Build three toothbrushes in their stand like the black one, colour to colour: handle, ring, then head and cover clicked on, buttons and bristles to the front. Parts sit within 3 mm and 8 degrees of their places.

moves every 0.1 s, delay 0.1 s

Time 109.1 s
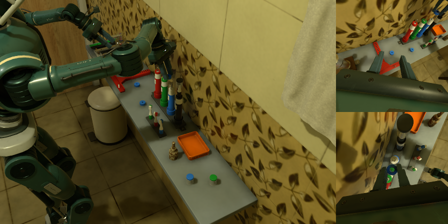C542 R501701525531593481448500415025e469640462 L437696580576564490487500401041e326682608

R510504489
R507506492
R504507496
R501508499
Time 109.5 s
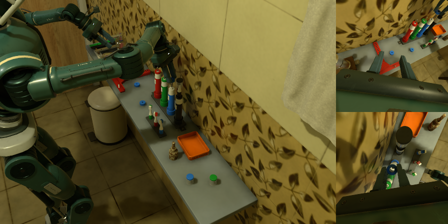C542 R505703521531593481448500414025e470641459 L437696580576564490487500401041e326682608

R500510500
R499512500
R500513500
R500512500
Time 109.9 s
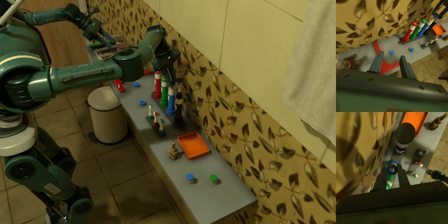C542 R505707521531593481448500414025e470643459 L437696580576564490487500401041e326682608

R500510500
R500509500
hold
hold
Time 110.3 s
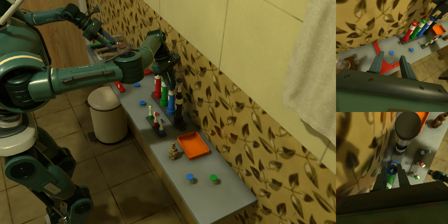C542 R505711521531593481448500414025e470646459 L437696580576564490487500401041e326682608

R500500500
hold
R500500500500500500515
hold
hold
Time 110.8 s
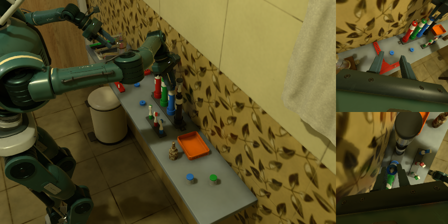C542 R505712521531593481448500414025e470646459 L437696580576564490487500401041e326682608

hold
R500499500e500497502
R497492502e499491500
R493483503500500500496
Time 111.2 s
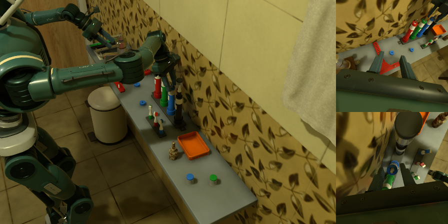C542 R505712521531593481448500414040e470645459 L437696580576564490487500401041e326682608

R482479499
R472481494
R463496491498500497500
R458513491495499493500
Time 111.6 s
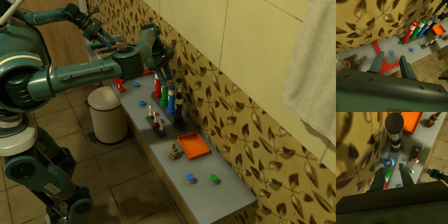C542 R498704520531593481448500414036e470640457 L437696580576564490487500401041e326682608

R459526495493498489500
R463532499492498487500
R467537502491498486500
R472540502491497485500
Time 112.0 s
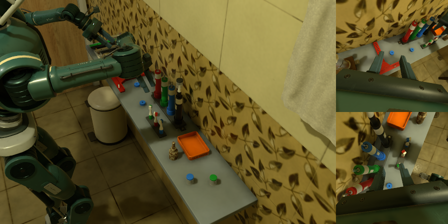C542 R481713518546585474450500413036e469642462 L437696580576564490487500401041e326682608

R484542499492498487500
R495540495494498490500
R504531493497499494500
R508520494
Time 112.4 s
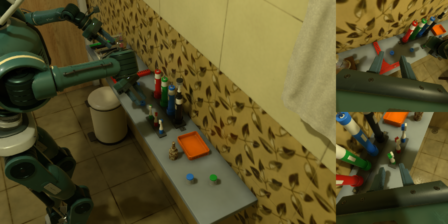C542 R473731518562571467453500412036e463654476 L437696580576564490487500401041e326682608

R506510497500500500500
hold
hold
hold
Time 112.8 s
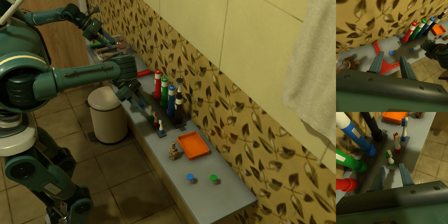C542 R475736516564569467454500411036e463657476 L437696580576564490487500401041e326682608

hold
R506505497
R512511495
R515514493
R515515493
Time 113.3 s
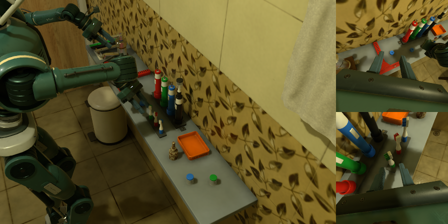C542 R477737516564569467454500411036e463658475 L437696580576564490487500401041e326682608

R514514493
R511512494e502514490
R506507497
hold
